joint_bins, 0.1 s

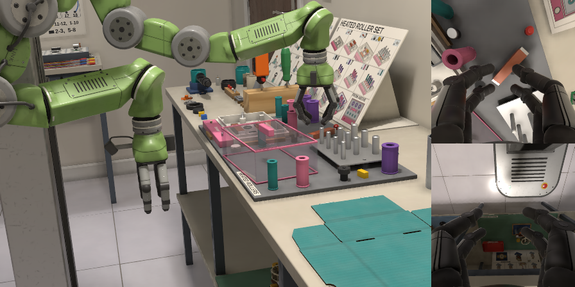R joints -22 -67 23 136 37 -114 -30, 140 -174 776, 0 0 -100, 0 100 0, 59, tips 18 -38 147, 18 37 147, -18 38 147, -18 -37 147. L joints -17 21 38 46 127 131 -60, 597 64 844, 4 8 -100, 89 -46 0, 25, tips 18 21 146, 18 -21 146, -18 -21 146, -18 21 147. Torso joints 675. Base. Camera 51 -1343 1245, 18 94 -29, 98 -21 -6

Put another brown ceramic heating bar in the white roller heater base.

128 128 128 128 128 128 128 122 128 128 128 128 128 128 128 128 128 128 128 128 127 134 123 125 123 132 149 51 128 128 128 128 128 128 128 128 128 128 128 128 128 128 128 128
